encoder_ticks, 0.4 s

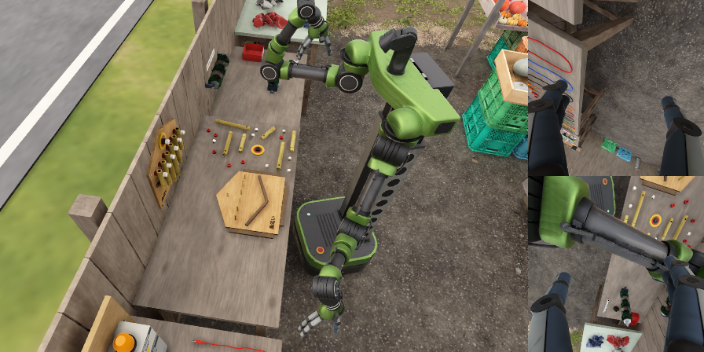R joints 30 76 132 21 115 -15, 226 -347 1346, 0 0 -100, 100 0 0, 126, tips 0 -75 146, 12 74 147, -12 74 147. L joints 49 31 87 -30 -114 -55, 449 713 902, 33 34 -88, -94 6 -33, 126, tips 0 75 145, 12 -74 147, -12 -74 147. Torso joints 561. Base. Camera 759 969 2225, -15 -59 -79, -98 19 4
2394,2911,3546,2289,3356,1879,126,0,-75,146,12,74,147,-12,74,147,2604,2397,3032,1703,753,1422,126,0,75,145,12,-74,147,-12,-74,147,561,0,0,2048

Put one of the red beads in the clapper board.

2394,2914,3544,2288,3354,1878,126,0,-75,146,12,74,147,-12,74,147,2603,2398,3034,1703,750,1421,126,0,75,145,12,-74,147,-12,-74,147,568,0,0,2048
